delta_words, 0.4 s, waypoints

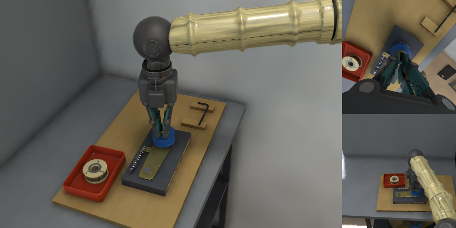R -47 548 619, 0 100 0, 100 0 -9, 8. Camera 660, -3 64 77, 100 5 0

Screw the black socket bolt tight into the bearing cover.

R left 9 away 6 cw 50 close 8
